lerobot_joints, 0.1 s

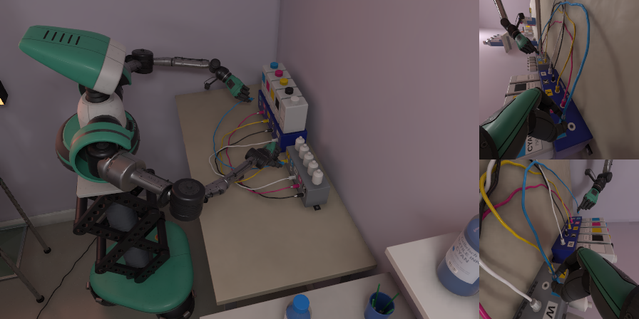R joints 86 46 -97 87 97 -23 -73, 634 -121 92, 69 -1 -72, 0 100 -1, 3, tips 15 34 124, 16 59 126, 7 45 63, -10 43 56, -22 42 51. L joints 61 62 -66 73 130 -41 -128, 631 342 83, 76 -1 -65, 1 100 0, 3, tips 16 -34 124, 16 -59 126, 7 -45 63, -10 -43 56, -22 -42 51. Torso joints 296. Base. Camera 237 -1101 1138, 17 69 -70, 97 -24 -1
{"right_j1.pos": 85.9, "right_j2.pos": 46.5, "right_j3.pos": -97.0, "right_j4.pos": 86.9, "right_j5.pos": 96.8, "right_j6.pos": -22.7, "right_j7.pos": -72.6, "right_grip.pos": 3, "right_thumb_x.pos": 15.1, "right_thumb_y.pos": 34.2, "right_thumb_z.pos": 123.9, "right_index_x.pos": 15.9, "right_index_y.pos": 59.1, "right_index_z.pos": 125.9, "right_middle_x.pos": 6.8, "right_middle_y.pos": 44.8, "right_middle_z.pos": 62.8, "right_ring_x.pos": -9.9, "right_ring_y.pos": 43.0, "right_ring_z.pos": 56.3, "right_little_x.pos": -21.7, "right_little_y.pos": 41.8, "right_little_z.pos": 50.9, "left_j1.pos": 61.3, "left_j2.pos": 62.5, "left_j3.pos": -65.7, "left_j4.pos": 73.2, "left_j5.pos": 129.5, "left_j6.pos": -40.7, "left_j7.pos": -128.4, "left_grip.pos": 3, "left_thumb_x.pos": 16.2, "left_thumb_y.pos": -33.8, "left_thumb_z.pos": 124.4, "left_index_x.pos": 15.6, "left_index_y.pos": -58.8, "left_index_z.pos": 126.0, "left_middle_x.pos": 6.8, "left_middle_y.pos": -45.3, "left_middle_z.pos": 63.5, "left_ring_x.pos": -10.0, "left_ring_y.pos": -43.1, "left_ring_z.pos": 56.0, "left_little_x.pos": -21.8, "left_little_y.pos": -41.9, "left_little_z.pos": 51.0, "t1.pos": 296.5, "forward.pos": 0.0, "left.pos": 0.0, "turn_left.pos": 0.0}

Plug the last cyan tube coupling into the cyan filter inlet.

{"right_j1.pos": 82.4, "right_j2.pos": 45.1, "right_j3.pos": -94.5, "right_j4.pos": 83.6, "right_j5.pos": 101.5, "right_j6.pos": -23.7, "right_j7.pos": -79.5, "right_grip.pos": 0, "right_thumb_x.pos": 16.2, "right_thumb_y.pos": 46.1, "right_thumb_z.pos": 120.0, "right_index_x.pos": 17.9, "right_index_y.pos": 46.1, "right_index_z.pos": 121.9, "right_middle_x.pos": 6.8, "right_middle_y.pos": 44.6, "right_middle_z.pos": 63.4, "right_ring_x.pos": -10.2, "right_ring_y.pos": 42.7, "right_ring_z.pos": 56.1, "right_little_x.pos": -21.3, "right_little_y.pos": 41.8, "right_little_z.pos": 50.9, "left_j1.pos": 61.8, "left_j2.pos": 59.1, "left_j3.pos": -66.0, "left_j4.pos": 67.9, "left_j5.pos": 128.8, "left_j6.pos": -43.9, "left_j7.pos": -129.5, "left_grip.pos": 0, "left_thumb_x.pos": 17.2, "left_thumb_y.pos": -45.7, "left_thumb_z.pos": 120.4, "left_index_x.pos": 17.6, "left_index_y.pos": -45.8, "left_index_z.pos": 122.0, "left_middle_x.pos": 6.8, "left_middle_y.pos": -45.3, "left_middle_z.pos": 62.5, "left_ring_x.pos": -10.1, "left_ring_y.pos": -43.3, "left_ring_z.pos": 55.9, "left_little_x.pos": -21.5, "left_little_y.pos": -41.9, "left_little_z.pos": 50.9, "t1.pos": 296.4, "forward.pos": -0.2, "left.pos": 0.0, "turn_left.pos": 0.0}
